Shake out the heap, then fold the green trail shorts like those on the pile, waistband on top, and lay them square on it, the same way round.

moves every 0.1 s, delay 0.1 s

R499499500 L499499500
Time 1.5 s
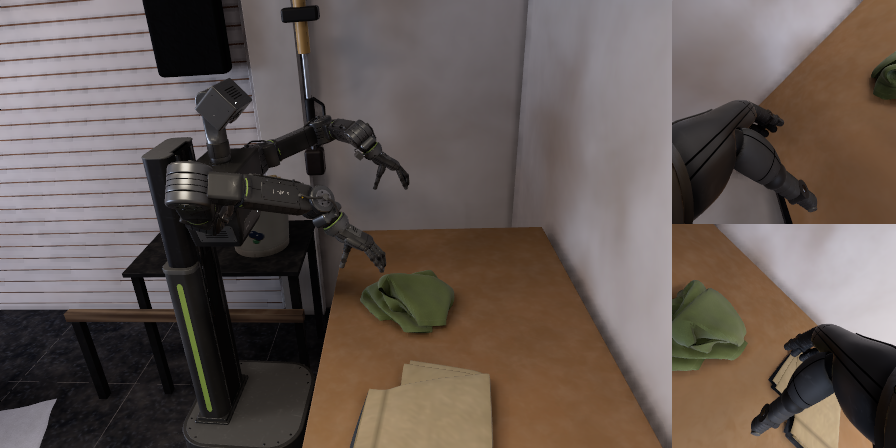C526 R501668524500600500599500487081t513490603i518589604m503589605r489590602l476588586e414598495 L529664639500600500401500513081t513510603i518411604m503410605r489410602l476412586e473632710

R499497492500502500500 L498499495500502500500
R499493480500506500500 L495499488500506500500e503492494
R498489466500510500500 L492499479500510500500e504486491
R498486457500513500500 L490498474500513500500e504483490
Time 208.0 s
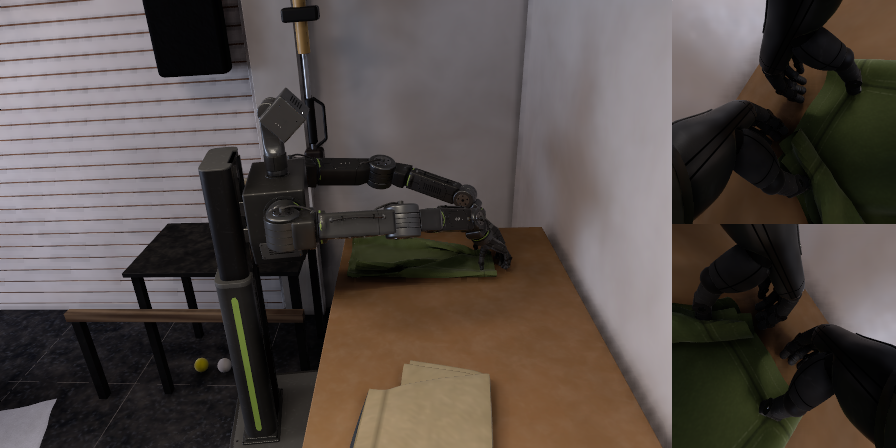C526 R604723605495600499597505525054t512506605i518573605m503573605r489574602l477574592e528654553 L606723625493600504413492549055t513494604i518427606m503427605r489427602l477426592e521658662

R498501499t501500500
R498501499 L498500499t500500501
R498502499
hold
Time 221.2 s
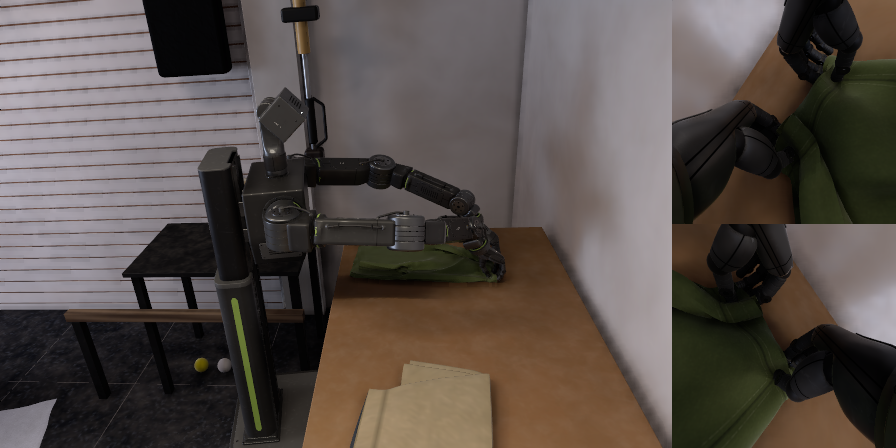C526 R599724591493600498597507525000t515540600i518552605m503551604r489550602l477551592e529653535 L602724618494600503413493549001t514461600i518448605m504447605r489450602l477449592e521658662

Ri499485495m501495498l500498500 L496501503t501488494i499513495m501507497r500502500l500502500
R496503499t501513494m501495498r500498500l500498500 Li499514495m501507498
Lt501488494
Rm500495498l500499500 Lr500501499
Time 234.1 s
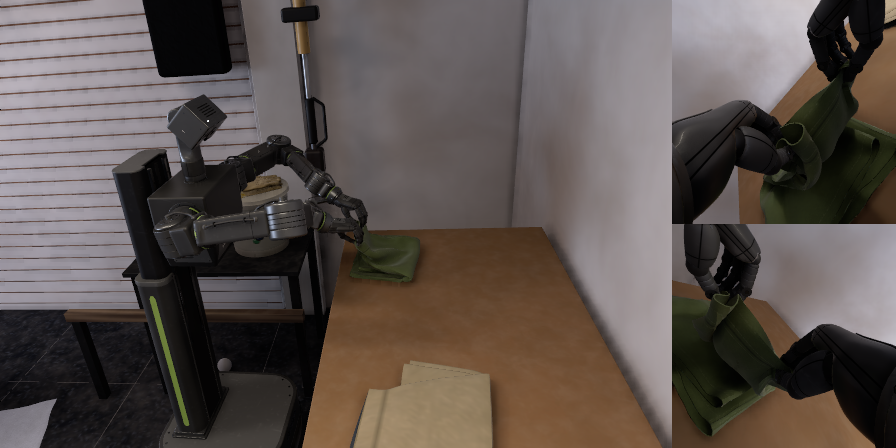C526 R496695605536593508591463522000t512541600i516550606m503548605r490544603l476545592e457634525 L500696635532593483418536544000t514460601i518449606m503452605r489456602l476455592e429649716

R479519503501501497500 L479519503498500497500
R481518503500501497500 L480518503499500497500
R482518502500501497500 L482517503499500498500
R483516502e503506514 L484517503499499498500
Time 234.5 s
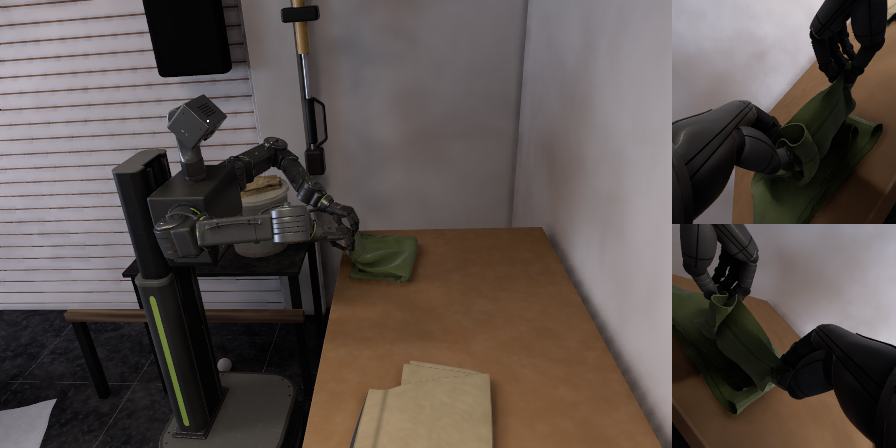C526 R489702606539592509589460520000t512541601i516550606m503548605r490544603l476545592e458639528 L493702636536592481419540543000t514460601i518449606m503452605r489456602l476455592e424652718

R485515502501500498500m501494497e503492519 L485515502
R490510501e502488516 L489510501499500499500
R494504500500500499500e501491511
hold
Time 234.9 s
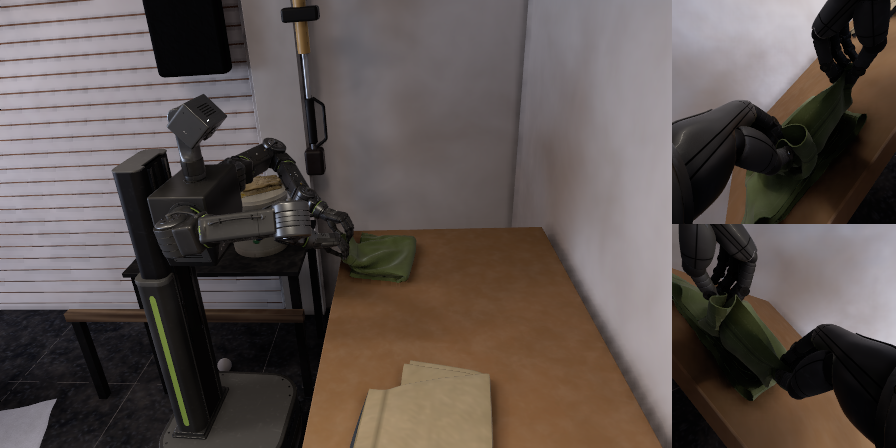C526 R485707607541591510588458520000t512541601i516550606m503548605r490544603l476545592e459639533 L489707636537591480420542542000t514460601i518449606m503452605r489456602l476455592e422653719

hold
hold
hold
R497502499e500496505 L496502500
R496505499501500499500e500492511 L492505501
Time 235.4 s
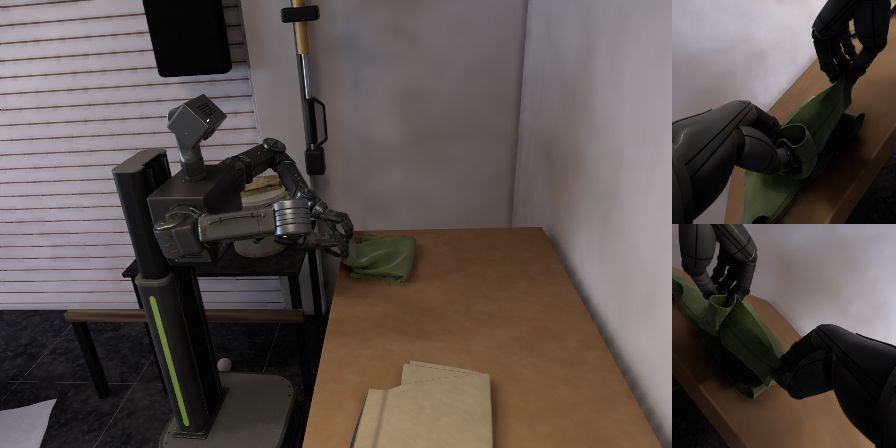C526 R485707606541591509588458520000t512541601i516550606m503548605r490544603l476545592e459638534 L489707636537591480420542542000t514460601i518449606m503452605r489456602l476455592e422653719

R494508499e500487517 L489508501
R492510499501500498500e500487521 L487509502
R492511499500500498500e499486527 L487511501
R492512499500500498500e498486530 L487513501
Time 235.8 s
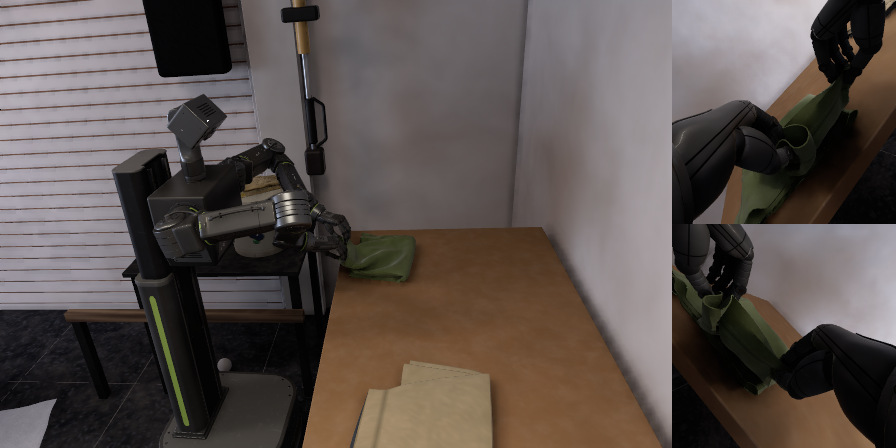C526 R483710606542590510588457520000t512541601i516550606m503548605r490544603l476545592e459635539 L486709637537591480420542542000t514460601i518449606m503452605r489456602l476455592e421654719

R492513499500500498500e497487533 L488514501
R492514499e496490534 L489514500
R493515498500501499500e496493532 L490514500
R493515498500501499500e496496530 L490515499
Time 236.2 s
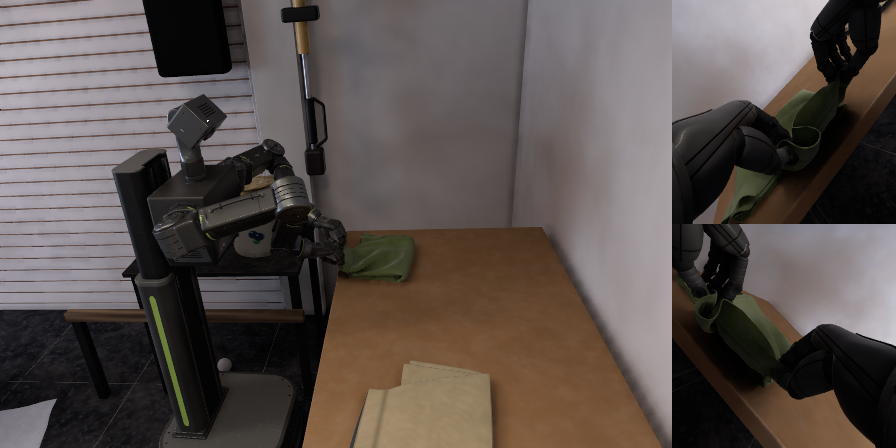C526 R481714606544589510587454520000t512541601i516550606m503548605r490544603l476545592e458630549 L482714637537591480420542542000t514460601i518449606m503452605r489456602l476455592e420655719

R494514499e495498530 L492514499
R495511499500500499500e495499526 L494512499
R496507499e496500518 L496507500
hold
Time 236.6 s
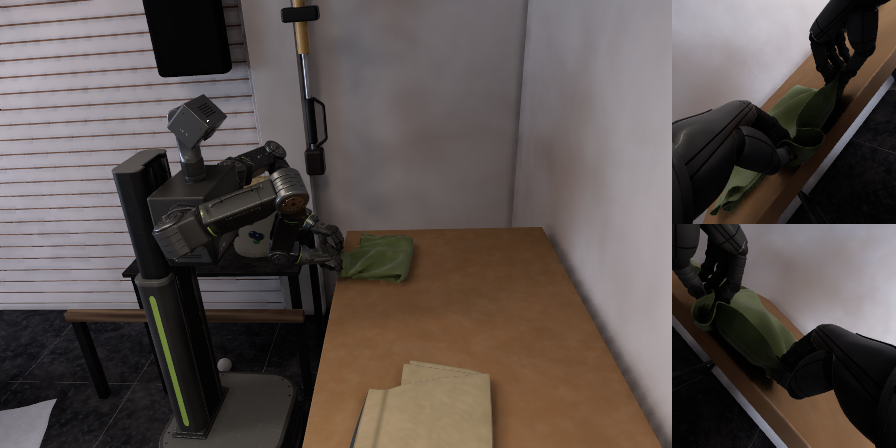C526 R479719606545589510586453519000t512541601i516550606m503548605r490544603l476545592e456629559 L480719637537591480420542542000t514460601i518449606m503452605r489456602l476455592e421656719

hold
hold
Rt503514493
R499499500t502508496i501488495m501497498r499502500l500502500 Lt500491496i499512496m500504498r500498500l500498500
Rt501495501i501496498m501501499r499506500l500506500 Lt499504501i499504498m500499499r500494500l500494500
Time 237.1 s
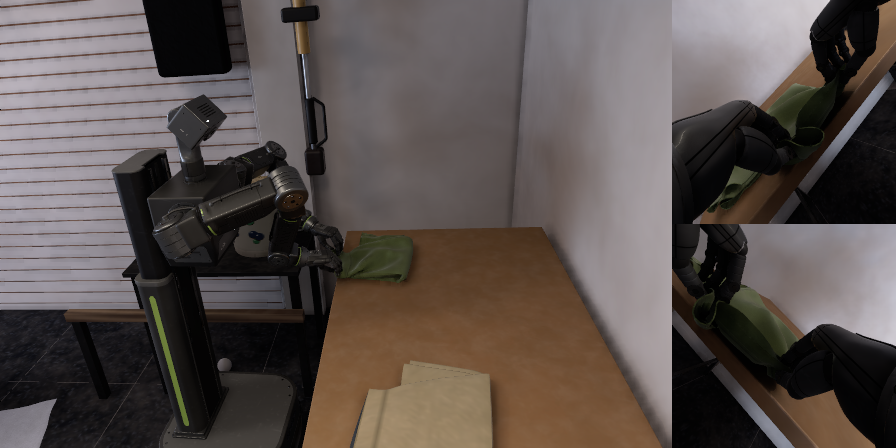C526 R479720606546588510586453519000t512541601i516550606m503548605r490544603l476545592e455629561 L479720637537591480420542542000t514460601i518449606m503452605r489456602l476455592e421657719

Rt500486504i501502500m500504501r500507499l500507500 Lt498513503i499499499m500496500r500492500l500492500
Rt499484504i500503500m500505501r500507499l500506500 Lt498515503i500498499m500495500r500492500
Rt500487503r500505499l500505500 Lt499513502i500497500m500496501l501495500
Rt500495501m500502500r500503500 Lt500505501m500498501r500498500
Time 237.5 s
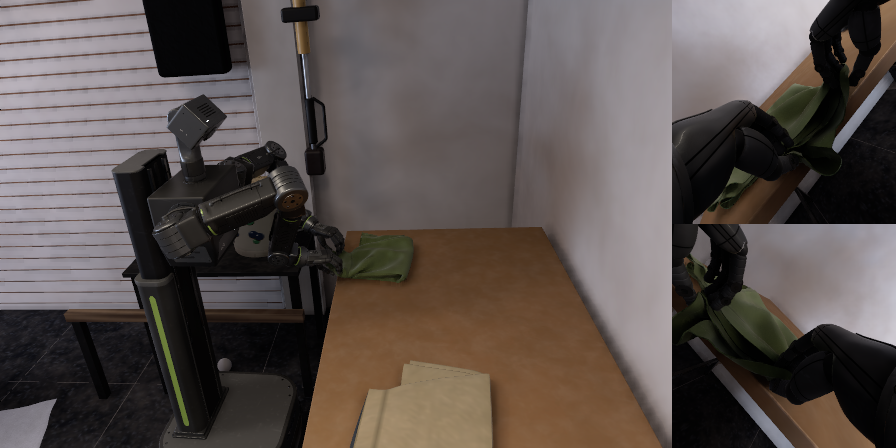C526 R479720606546588510586453519012t512528604i518552605m503552605r489552602l476553592e455629561 L479720637537591480420542542012t513472604i518448605m503448605r489448602l476447592e421657719

Rt500499500r500501500 Lt500500501
Rt500499500i500502500m500502500r500502501l501502500 Lt500502500i500497500m500497500r500496500l500496500
Rt500494500i500507500m500507500r500507500l501507500 Lt500506500i500493501m500494500r500493500l500493500
R498499499 L498499499
Li500496500
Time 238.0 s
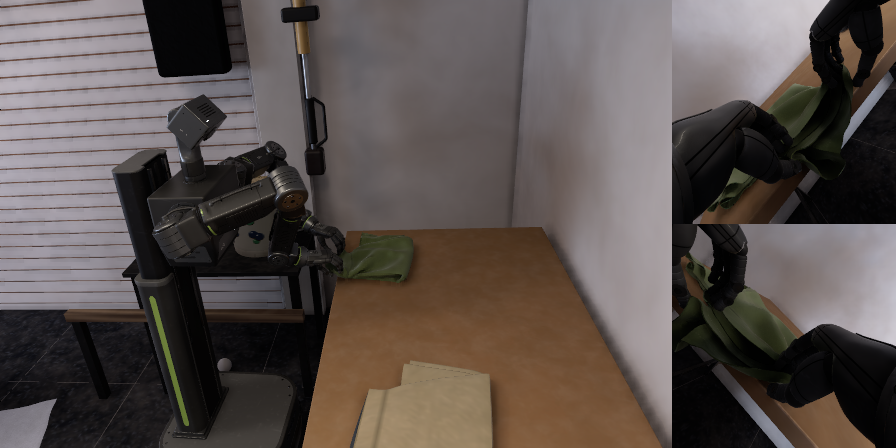C526 R479720606546588510586453519019t513523605i518555605m503555605r489556602l477557592e455629561 L479720637537591480420542542021t512478605i518444605m503444605r489444602l477442592e421657719

Lt500501500
hold
Rt500498500i500501500m500502500r500501500l500502500 Lt500501500i500499500m500498500r500498500l500498500
Rt500493500i500507500m500507500r500507500l500507500 Lt500507500i500493500m500493500r500493500l500493500
R499499500 L499499500m500493500r500493500
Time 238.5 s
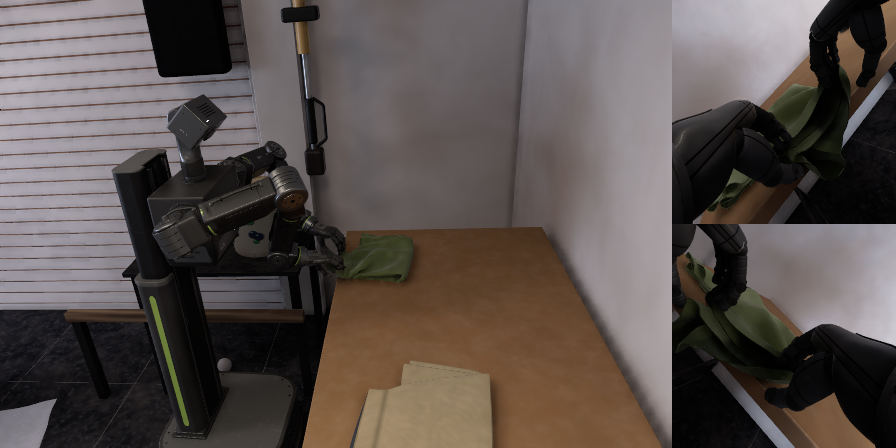C526 R479720606546588510586453519029t512519605i518560605m503560605r489560602l477562592e455629561 L479720637537591480420542542029t512481605i518440605m503440605r489440602l477438592e421657719

hold
hold
R499499499 L499499499
Rt500498500i500502500m500502500r500502500l500502500 Lt500502500i500499500m500498500r500498500l500498500
R499499499t500493500i500507500m500507500r500507500l500507500 Lt500507500i500493500m500493500r500493500l500493500
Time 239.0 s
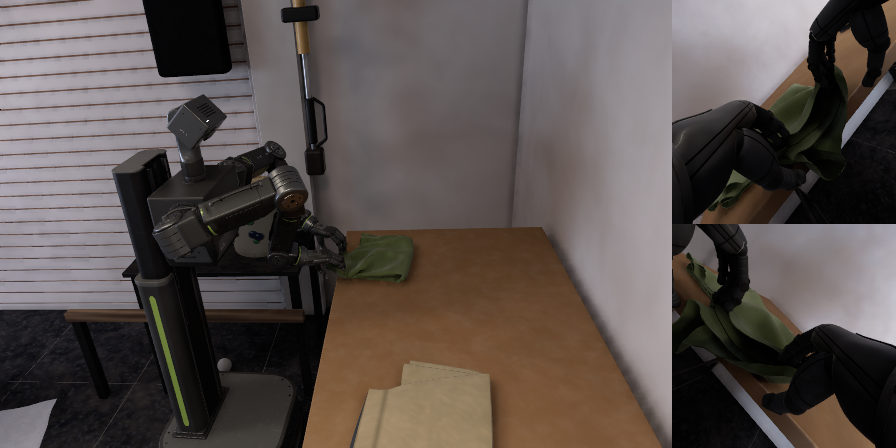C526 R479720606546588510586453519042t512512605i518567605m503567605r489567602l477569592e455629561 L479720637537591480420542542042t512488605i518433605m503433605r489433602l477431592e421656719

Rt500493500m500507500 L498499499m500493500r500493500
Rr500505500l500504499 Ll500496499
hold
hold
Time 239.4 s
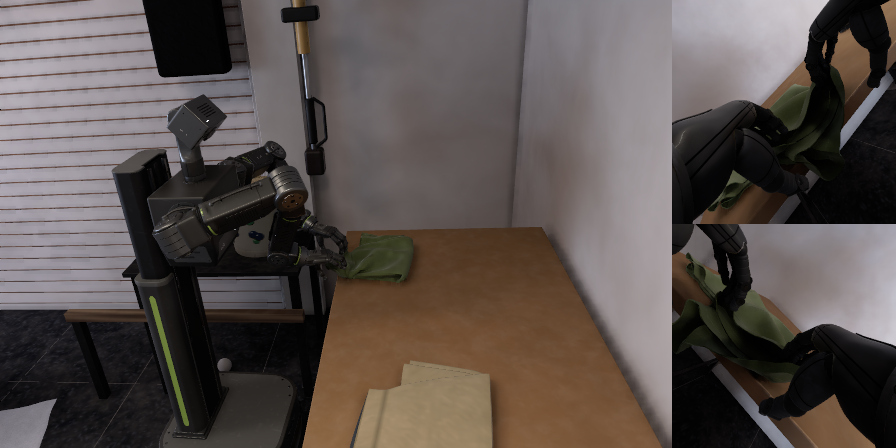C526 R479720606546588510586453519055t512505605i518573605m503573605r489574602l477574592e455629561 L479720637537591480420542542055t512494605i518427605m503427605r489426602l477425592e421656719

Rt500497500i500503500m500503500r500503500l499504499 Lt500503500i500497500m500497500r500497500l499496499
R498499499t500493500i500508500m500508500r500507500l500506498e499498503 L499499500t500508500i500492500m500492500r500492500l500494498
Rt500493500m500507500l500507498e499499503 Li500493500r500493500l500493498
Rl500505498 Ll500495498
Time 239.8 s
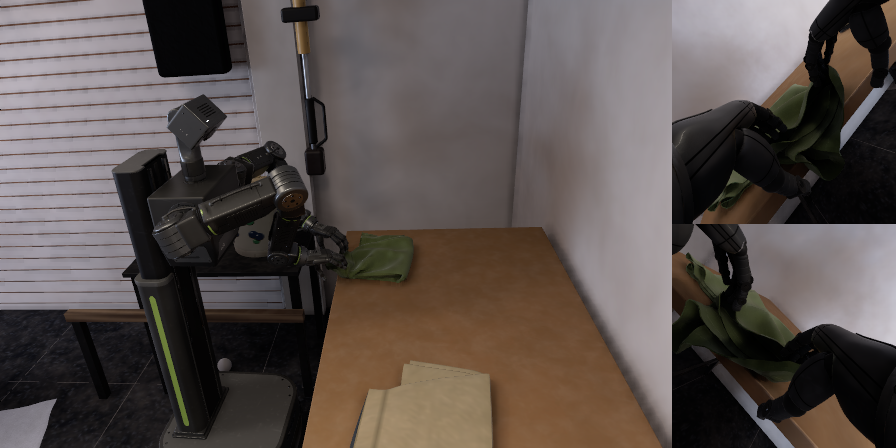C526 R479720606546588510586453519065t512500605i518579606m503578605r489579602l477578591e455629561 L479720637537591480420542542066t512500605i518421605m503421606r489421602l477422591e421656719

R499499500t500497500i500503500m500503500r500503500l499505498 L499499499t500503500i500497500m500497500r500497500l499495498
Rt500493499i500506499m500508500r500506500l499507497 Lt500507499i500493500m500493500r500493500l499493497
Ri500506499m500507500r500506500l499506497 L499498499l499494497
Rr500505500l500504498 Ll500496498
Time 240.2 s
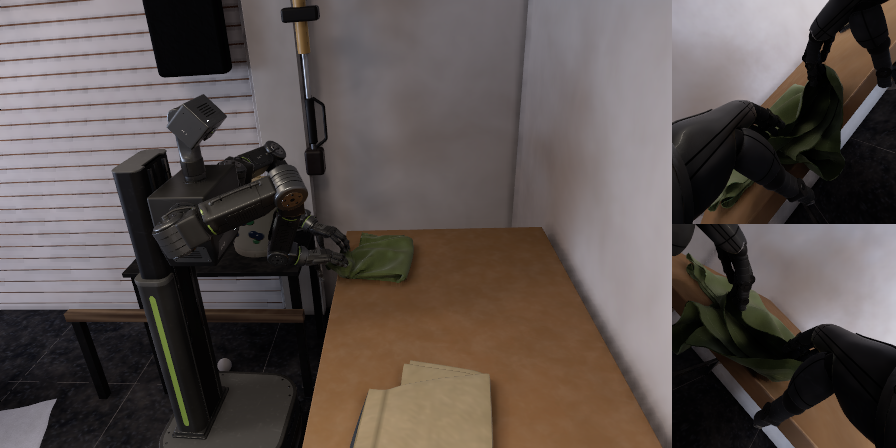C526 R478720606545588510586453519079t512493604i518585605m503585605r489585602l477584588e455628562 L479720637537591480420542542080t512507604i518414605m503415606r489414602l476416588e421656719

R498499499r500503500 Lr500498500
hold
hold
hold
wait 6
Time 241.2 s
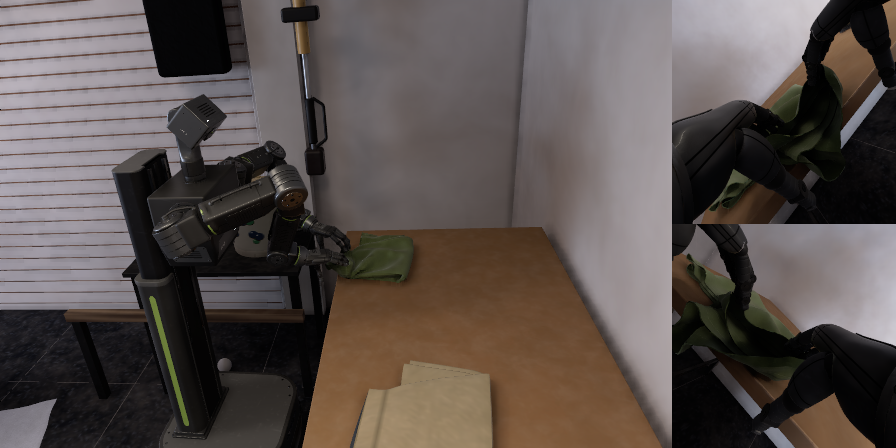C526 R478720606546588510586453519081t512491604i518588604m503588605r489588602l477587586e455628562 L479720637537591480420542542081t512509604i518412605m503412605r489411602l476413586e420656719

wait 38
R499497499 L499497499
R499491500e499491503 L499491499e501491500
R499481500e499481503 L499482499e501482500
R499473500e499473502 L499473500e501474500
R499469499e499471499 L499468500e499472501
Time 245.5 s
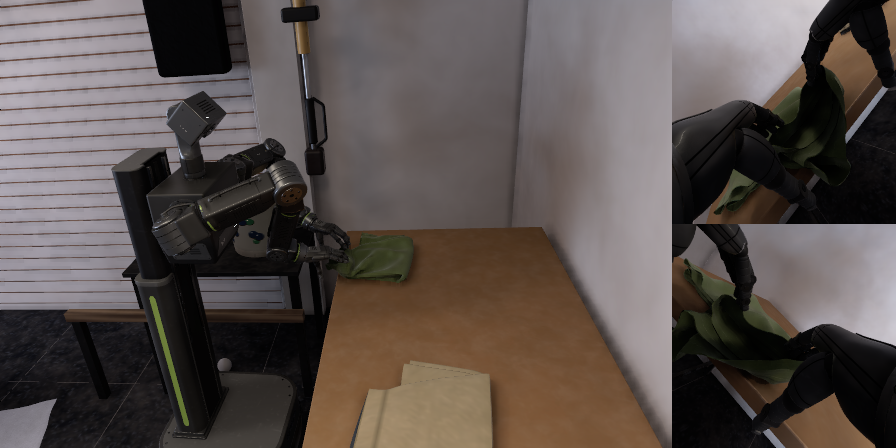C526 R478716606546588510586453519081t512491604i518588604m503588605r490588602l477587586e454625562 L479716637537591480420542542081t512509604i518412605m503412606r489411602l476413586e420654719

R499470499e500473498 L499470499e498474501
R500471499e500473499 L499472499e499475500
R500475499e501476501 L499475499e502475499
R499481499e501481503 L499480499e504476498
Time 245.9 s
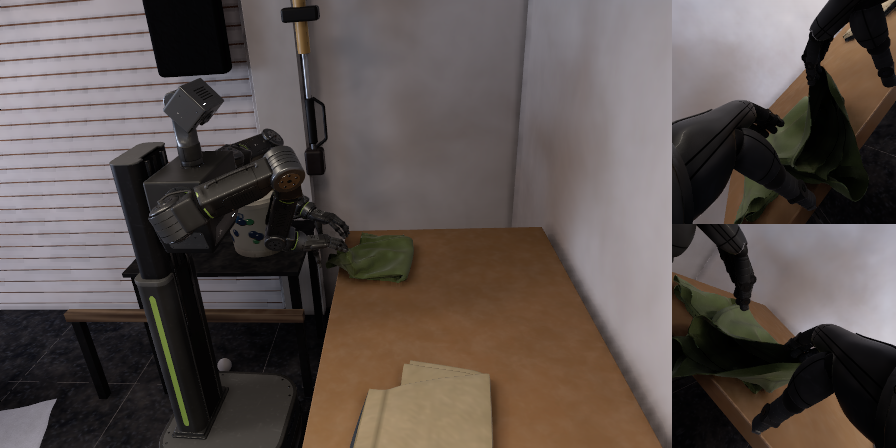C526 R478706606545588510586453519081t512491604i518588604m503588605r490588602l477587586e454615562 L479706637537591480420542542081t512509604i518412605m503412605r489411602l476413586e420645719

R499489499
hold
hold
Rr500501500
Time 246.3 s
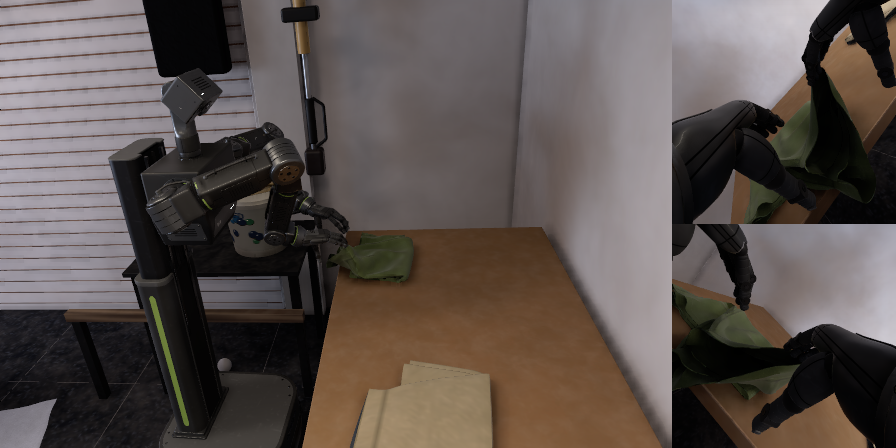C526 R478702606545588510586453519081t512491604i518588604m503588605r490588602l477587586e455610562 L479702637537591480420542542081t512509604i518412605m503412605r489411602l476413586e421638719

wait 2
R498503499500500501500t500501500i499499500m500499500r500499500l500499500
R497508499499500503500t500502501i499498501m500498500r500497500l500498501e504509494
R496512499499500504500i500498501e506513490
R495513499499500505500t500503501i500497501m500497500r500498500l500501500e506514488
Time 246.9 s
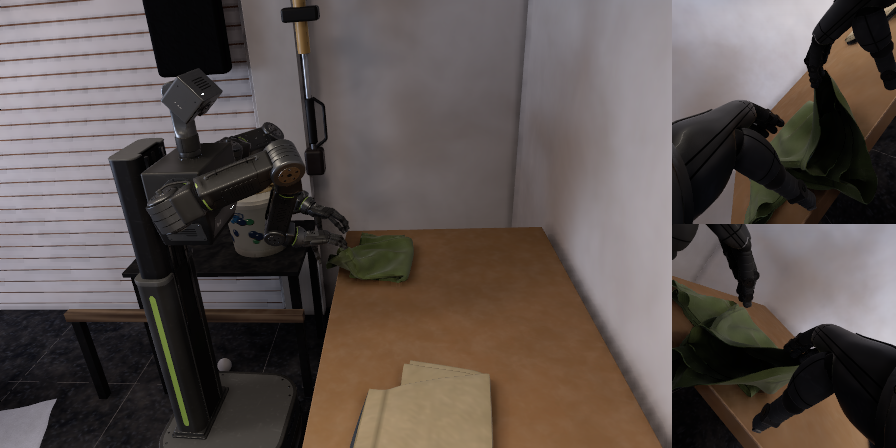C526 R478704606544589509587455520081t512492604i517587605m503587605r490587602l477585587e455611562 L479702637537591480420542542081t512509604i518412605m503412605r489411602l476413586e421638719

R494514499499500506500t500506501i500497501m500499500r500494500l500497502e506514487
R492514499499500507500t501512502i500494501m500498500l500495502e505513488
R491514499499500508500t500502500i500497500m500497500r500498500l500499501e505512487
R490514498499500509500t500503500i500499500r500498500l500498501e504513487
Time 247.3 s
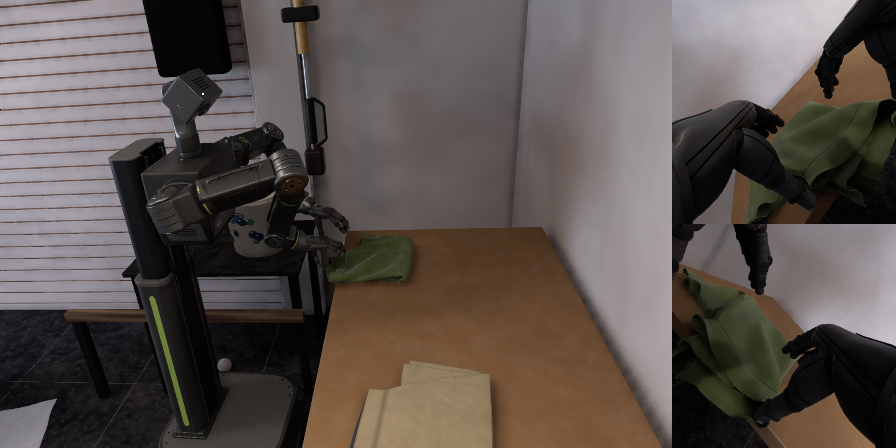C526 R476709606537593508590462520069t513501606i517581606m503584605r490581602l477582589e457616558 L479702637537591480420542542081t512509604i518412605m503412605r489411602l476413586e421638719

R488513498499500510500t500496499i500502499m500498500l500498501e504512485
R486513498498500510500t500501499i500498499m500495500r500496500l500498501e504516483
R485510498498500510500m500495500l500498501e504514481
R485508499498499510500t500502499i500496499m500495500r500495500l500498501e503511483
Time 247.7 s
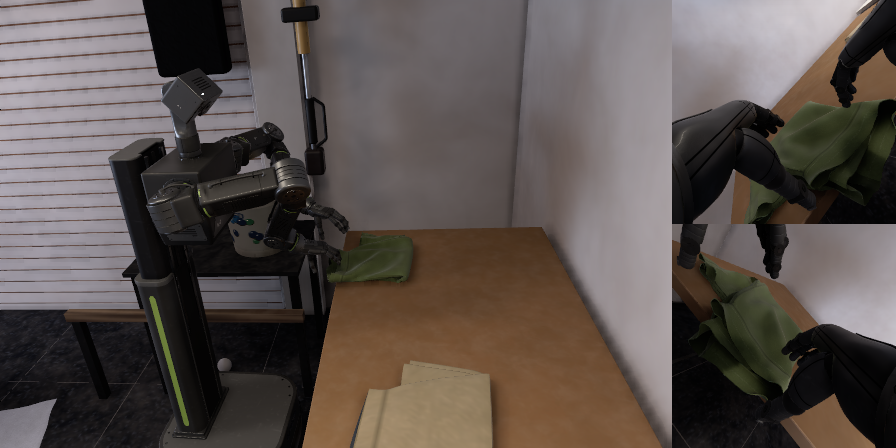C526 R472714605526596505594473521067t513500605i518580605m503580605r490578602l476581589e459621553 L479702637537591480420542542081t512509604i518412605m503412605r489411602l476413586e421638719

R486503499499500510500t500504500i500495500m500495500r500496500l500497501e502506484
R487499499499500510500t500505500i500494500m500495500r500495500l500496502e501501486
R488494499499500509500t500506500i500494500m500495500r500496500e500499486
R490492499499500508500t500502500i500498500m500499500l500496501e500498486
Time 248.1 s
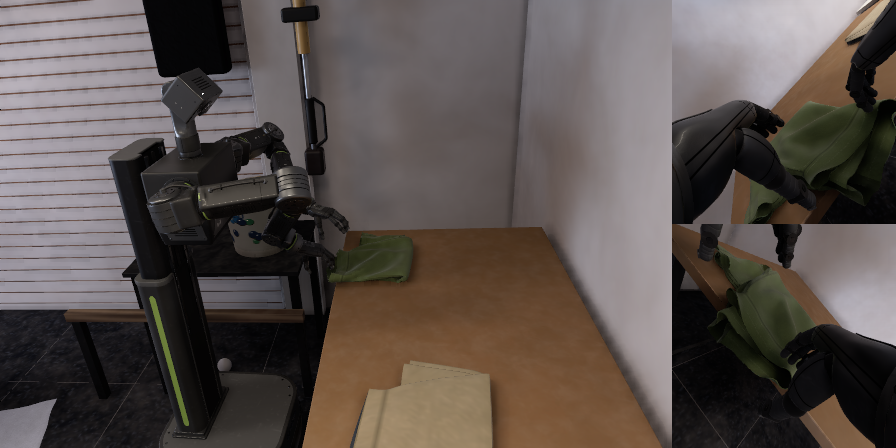C526 R467715605515599503597485521056t513505605i517573605m503573605r490573602l476577591e460624548 L479702637537591480420542542081t512509604i518412605m503412605r489411602l476413586e421638719

R493493499t500511500i500494500m500497500
Rt500503500i500498500m500499500
Rt501512499i500493500m500496500
Rt500496500i500502500m500499500
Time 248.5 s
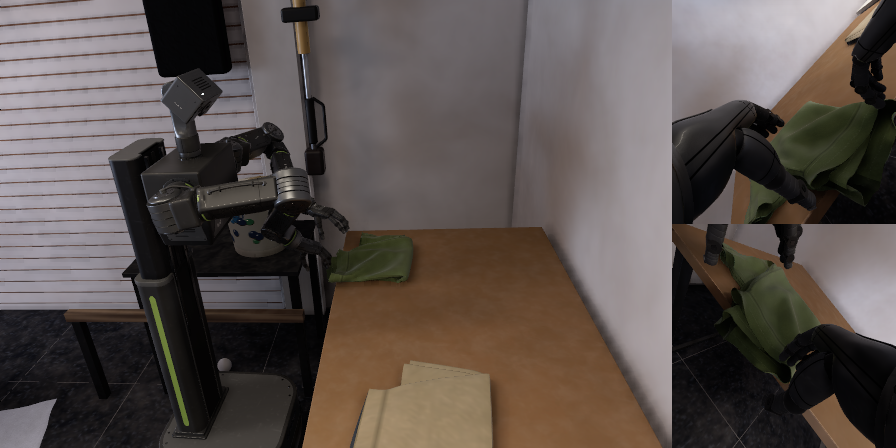C526 R465713604509600502597491521045t513512605i517569605m503571605r490571602l476573592e460624544 L479702637537591480420542542081t512509604i518412605m503412605r489411602l476413586e421638719

Rm500501500
Rm500501500
Rm500501500
hold
R500500499
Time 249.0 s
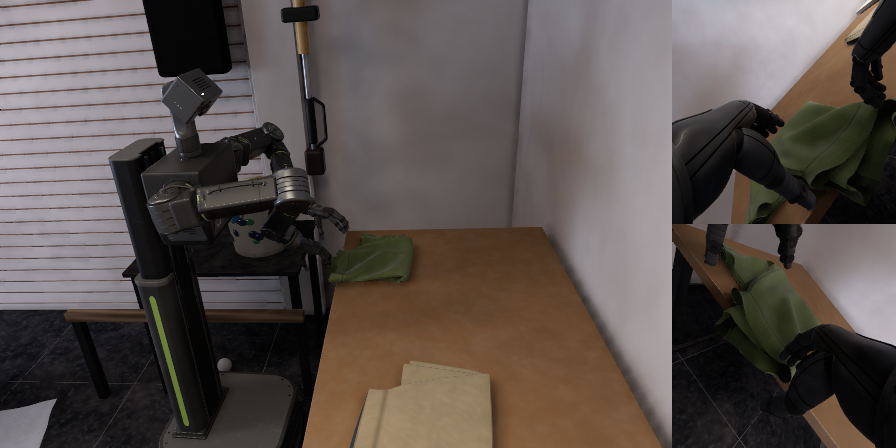C526 R465713604509600502597491521050t513508605i517571605m503571605r490571602l476573592e460624544 L479702637537591480420542542081t512509604i518412605m503412605r489411602l476413586e421638719

hold
hold
hold
R502487499500501501500t500498500i500502500m500502500r500502500l500501500e500499487 L507493501502498502500t500499501i500501501m501501500r500502500l500501501
R506475499499502501500t500497500i500503500m500503500r500503500l500502500e499499479 L516486503504496505500t500497501i500503501m501502500r500503500l500502501
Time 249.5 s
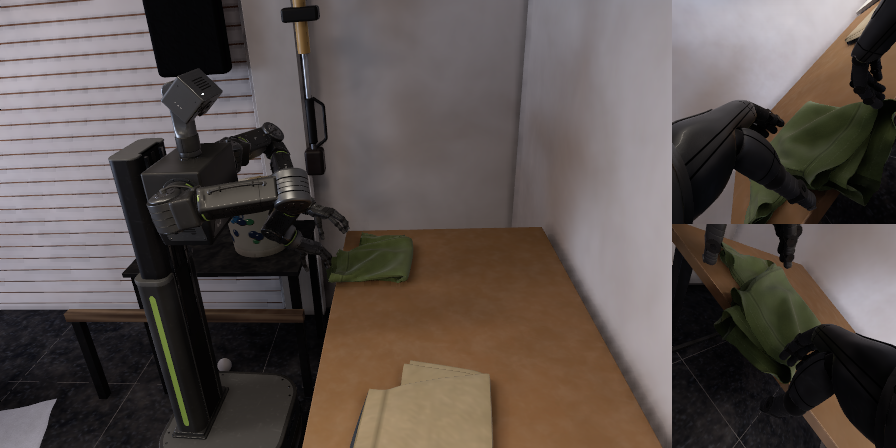C526 R465713604509600502597491521050t513508605i517571605m503571605r490571602l476573592e460624544 L479702637537591480420542542081t512509604i518412605m503412605r489411602l476413586e421638719

R511465499499503502500t500497500i500503500m500503500r500503500l501502500e498490476 L524480505505494508500t501494502i500504501m500501500r500503500l500502501
R515464499500504502500i500502500m500502500r500502500l501502499e496484484 L527479506506494510500t501487503i500507501m500502500r500503500l500502501
R520468500500505502500t500497500i500503500m500503500r500503500l500503499 L529483507506494512500t500498500i500500499m500503500
R524475501500506503500t500497500 L530488508506494512500t500494501i500498499m500502500
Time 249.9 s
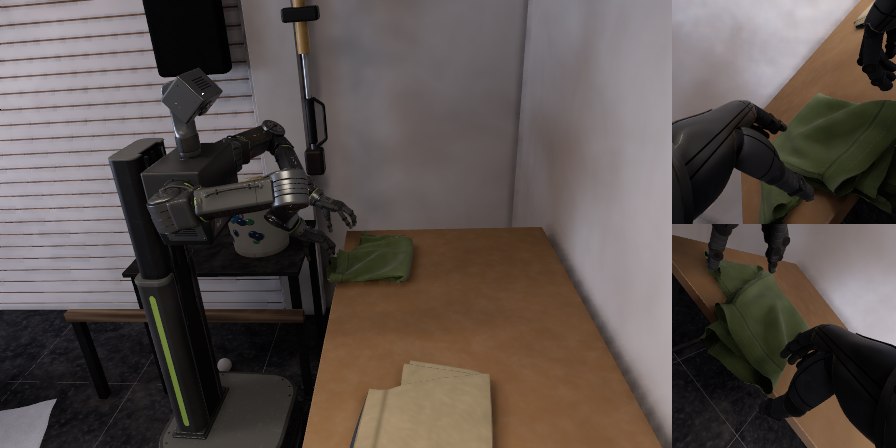C526 R469702604507600501598493518056t512505605i518574605m503574605r490574602l477575592e459621538 L487696640529595488413531539070t513500606i518422607m503414605r489415602l476416588e423636718

R530483501500506504500t500496500i500504500m500504500r500504500l499505498 L531493508506494513500t500505499i500492498m500501500r500501500l500499499
R535488502500506505500i500502500l500502499 L532496509506494513500t500499500i500494499m500501500l500501500
R540491503500506505500t500496500i500504500m500504500r500504500l500503499e500497503 L532498509505495513500t500489501i500501500m500504500
R542492504500506504500e501499508 L531498510505495512500t500503499i500500499m500501500l500500501
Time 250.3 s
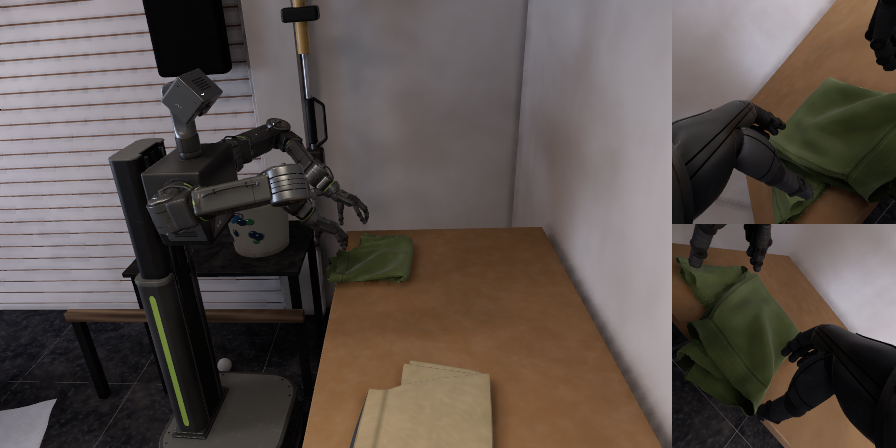C526 R480697606501600500599499511064t512501605i518578605m503578605r490578602l477577591e459617536 L497695644514599495407515534071t513501606i517417606m503416605r489416602l477417588e430634716

R544493505500505504500t500497500i500504500m500503500r500503500l500505498e502503511 L529498510505495511500t500496500i500501500m500502500
R544494506500505504500t500497500m500503500r500503500 L526498509505495510500t500509498i500497499m500498500
R543496506501505503500i500502500m500503500l500503499e504518511 L523498508504495509500m500499500
R539498505501504502500e504525508 L519498507503496508500t500506499
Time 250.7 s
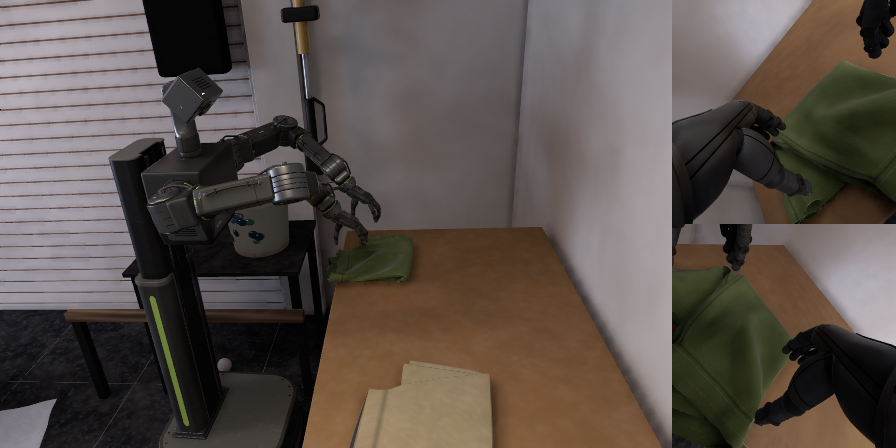C526 R495695609495600499600505504073t512497605i518582605m503582605r490582602l477582589e459617539 L507695648500600500404500529070t513500605i517418606m504418605r489416602l476416588e437630712

R526499502500503501500r500501500e503523504 L512498504502498505500
hold
L501498500
hold
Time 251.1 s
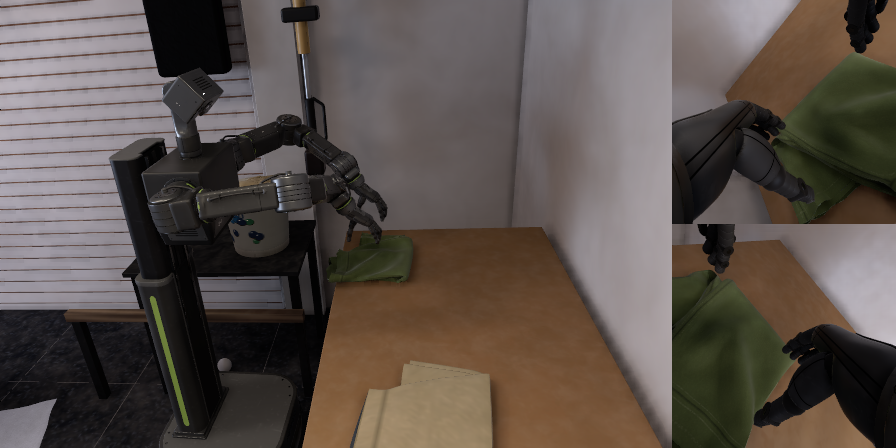C526 R504694610493600500600507501074t512496605i518583605m503583605r490584602l477583589e460624541 L511694650494600502404493526075t513504605i517417606m504417605r489416602l476416588e441629709

hold
hold
B507500500
B518500500
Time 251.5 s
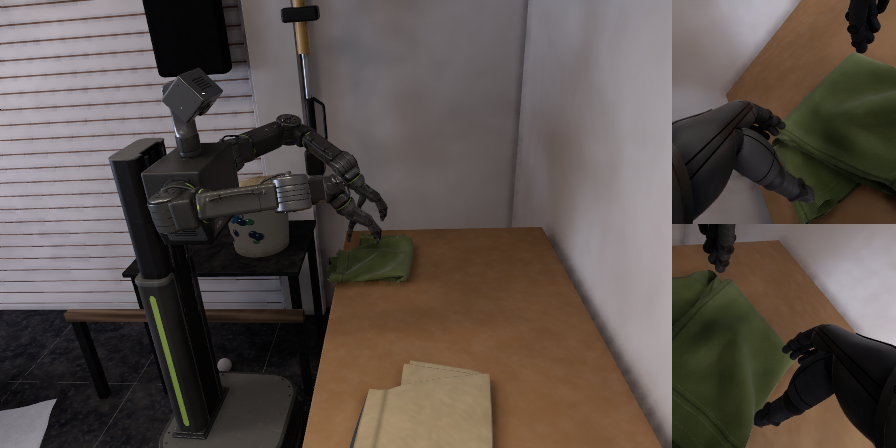C526 R503694610494600500600506501074t512496605i518583605m503583605r490584602l477583589e460624541 L511694650494600502404494526075t513504605i517417606m504417605r489416602l476416588e442629709

B531500500
B540500501
B547500501
B548500500
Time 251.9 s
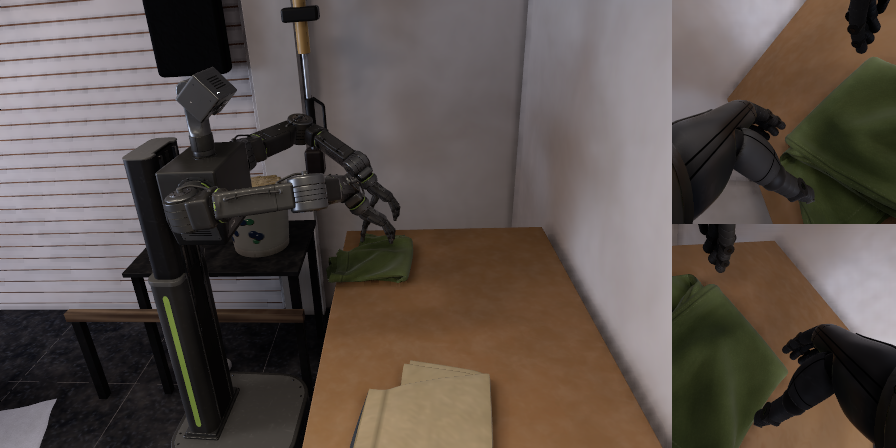C526 R517695608494600500600506501074t512496605i518583605m503583605r490584602l477583589e471624539 L525694648494600502404494526075t513504605i517417606m504417605r489416602l476416588e453629707

B544500500
B536500500
R496497500 B526500501
B513500500
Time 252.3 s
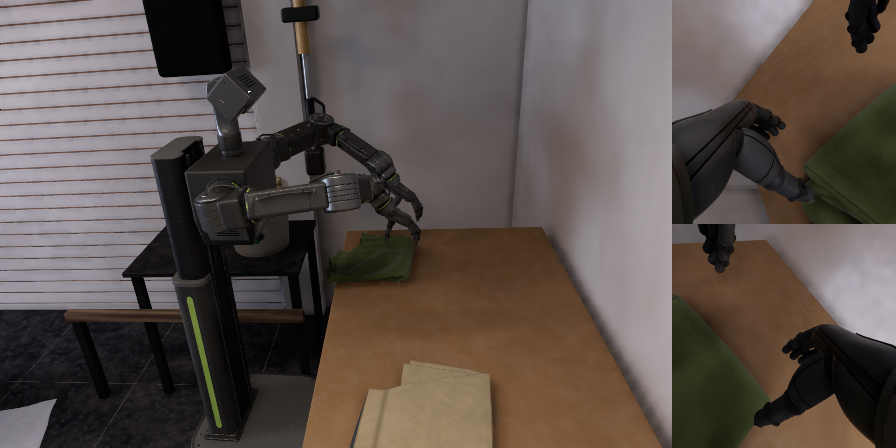C526 R534695606494600500600506501074t512496605i518583605m503583605r490584602l477583589e489624537 L542694646494600502404493526075t513504605i517417606m504417605r489416602l476416588e470629705

hold
hold
hold
hold
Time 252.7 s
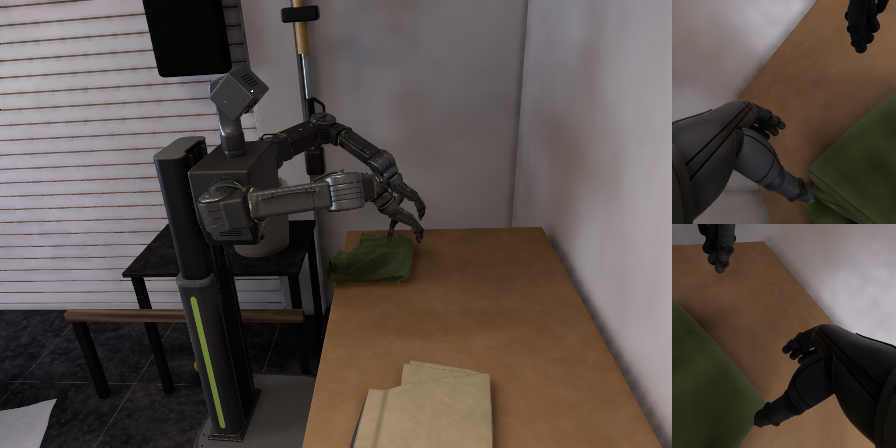C526 R535694606494600500600506501074t512496605i518583605m503583605r490584602l477583589e492624537 L543694646494600502404494526075t513504605i517417606m504417605r489416602l476416588e473629705

hold
hold
hold
hold
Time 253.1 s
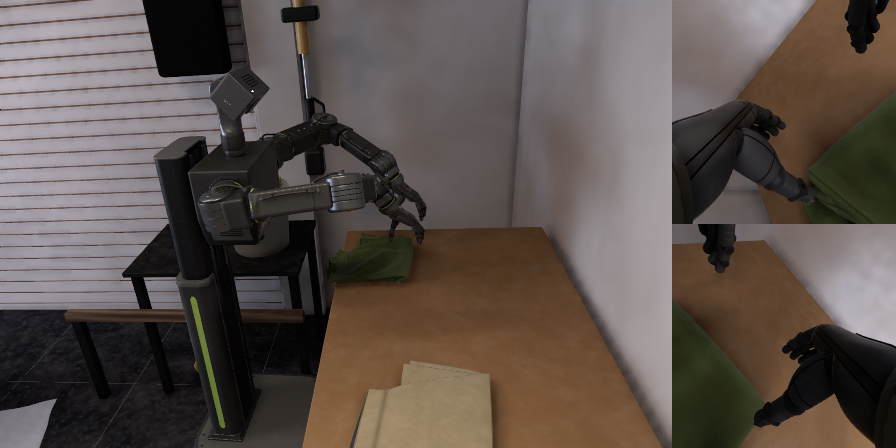C526 R536695606494600500600506501074t512496605i518583605m503583605r490584602l477583589e492624537 L543694646494600502404493526075t513504605i517417606m504417605r489416602l476416588e474629705

L498499499
hold
hold
hold
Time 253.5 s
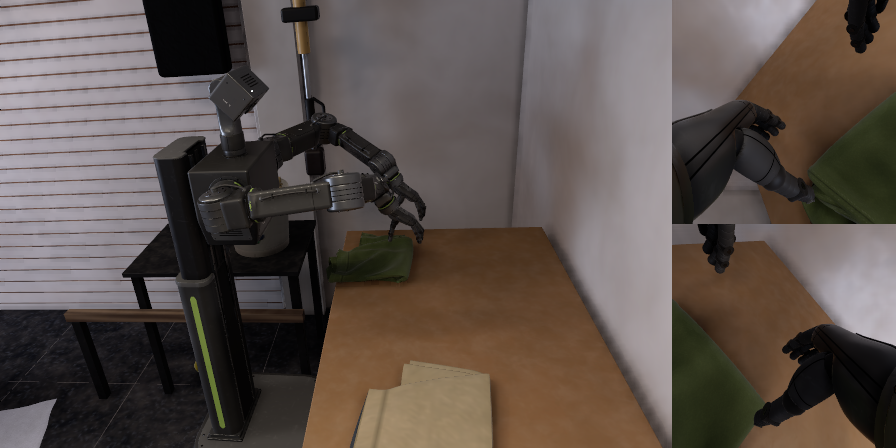C526 R536694606494600500600506501074t512496605i518583605m503583605r490584602l477583589e492624537 L543694646494600502404494526075t513504605i517417606m504417605r489416602l476416588e474629705

R499507499500501501500t500501500i500499500m500499500r500498500l500499500e501512501 L498507497500500501500r500502500l500501501
R500515499500502502500t500507501i500496501m500498500r500496500l500498501e501523500 L498516494501500502500t500493501i500503501m500502500r500504500l500503502
R501524499501503503500t500501500i500497500r500499500e501534502 L499525492501500503500t500499500i500502500r500502500l501500500e508505495
R502529499501504504500t500502500r500496500l500498501e500538503 L500529491501500503500t500497500i500504500m500505500r500505500l500503501
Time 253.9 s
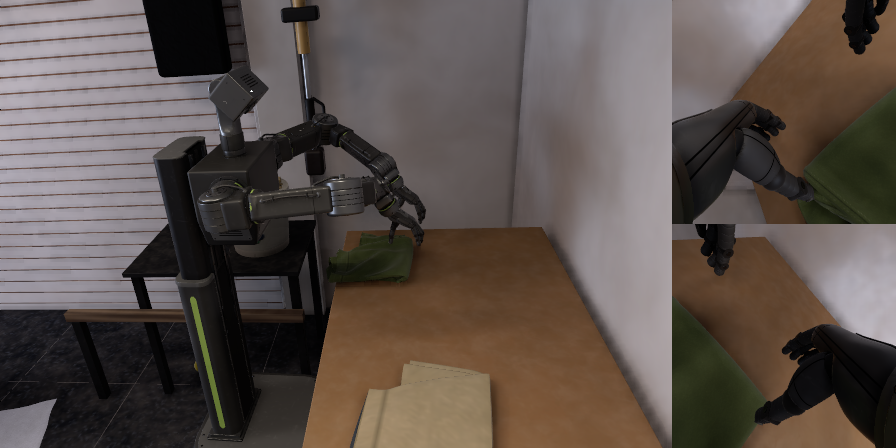C526 R536697606492600500600508500069t512499605i518580606m503582605r490581602l477580590e493627537 L543698645492600502404492526071t513501605i517418606m504418605r489419602l476418589e475630704

R501532499501504504500t500510500i500495500m500497500r500496500e498538503 L499532493501500503500t500498499l500503501
R500534500501504503500t500502500i500497500m500495500e497540507 L498534494501500503500i500503500m500504500r500503500l500502501
R499534499500503502500t500503500i500497500m500498500e495539506 L498533497501500502500t500499500i500499500m500501500l500501501
R499533499t501512500i500491500m500495500e494537506 L499532498t500490501i500505500m500504500
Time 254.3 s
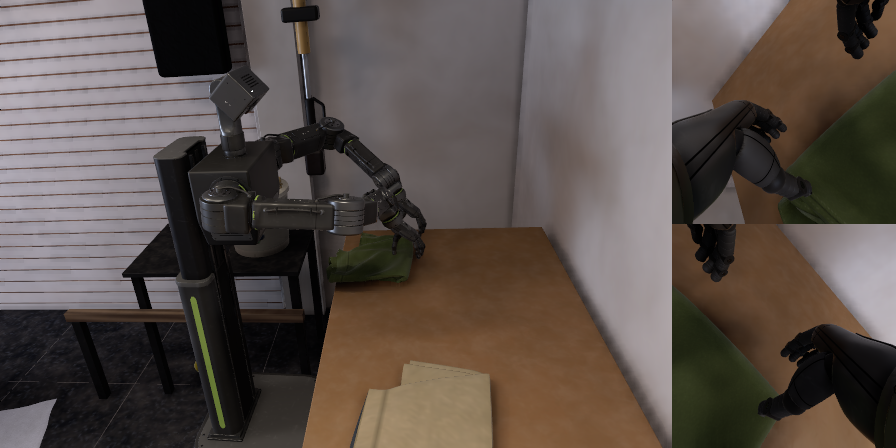C526 R537708606487599501599513495060t512504605i518576606m503578605r490577602l477578590e492640538 L543709642488599503404488526064t513499604i517422606m504423605r489423602l477420590e479633700

R499531499t500502500i500498500m500499500e493534505 L499530499t500499500i500500499m500500499
R499526499t500495499i500503500e492531503 L499526500t500491500i500503500m500502500
R498517499 L499517500t500504499i500499500m500499500
R498508499 Lm500499500
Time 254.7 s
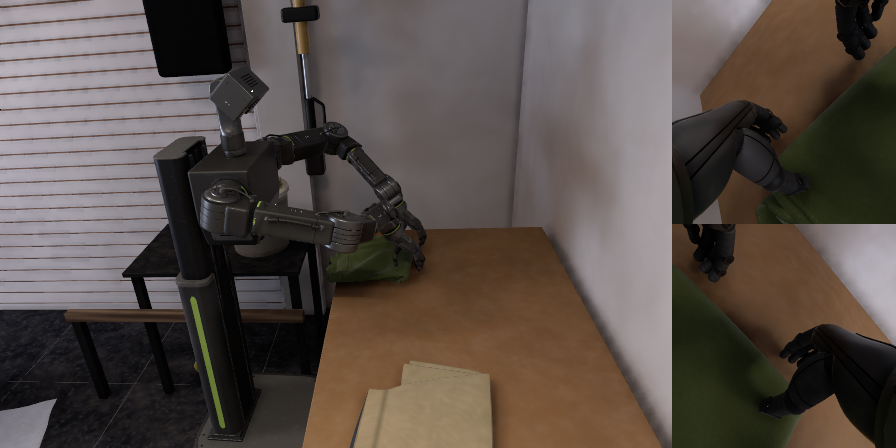C526 R537719606486599501599514494058t513505605i518575606m503576605r490577602l477578591e490652539 L543719642487599503404487526056t513493605i517424605m504425605r489423602l477421590e482637698

Rt500498500
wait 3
R499500499 L498500499
R499501499 L498501499
R499502499
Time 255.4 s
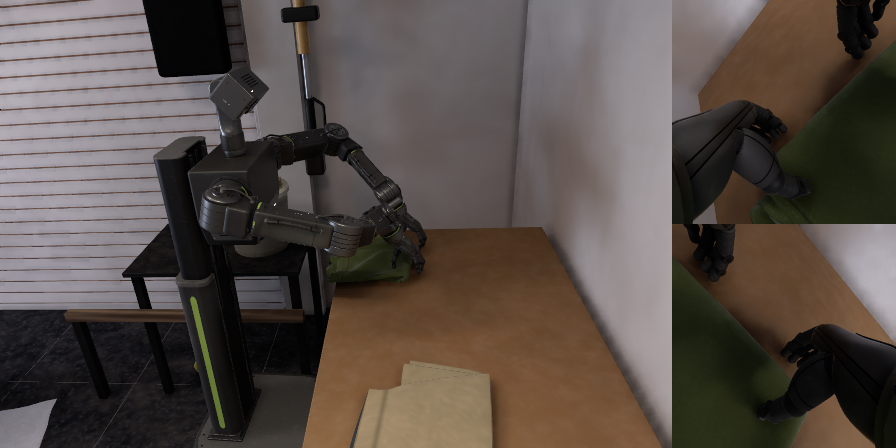C526 R537720606487599501599513494062t512502605i518576606m503577605r490577602l477578591e489654539 L543720642488599503404487526062t513498604i517423606m504423605r489423602l477421590e482638697

R498502500 L499501500
R498502500
R498502500
R499502499 L499500499
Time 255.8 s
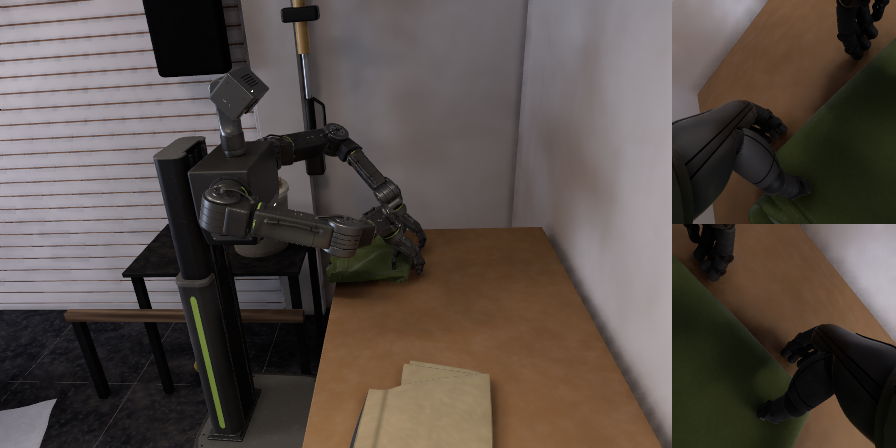C526 R536721606487599501599513494062t512502605i518576606m503577605r490577602l477578591e489655539 L543721642488599503404487526062t513498604i517423606m504423605r489423602l477421590e482638697

R499503499 L498501499
hold
R498503499
R498502500 L499500500
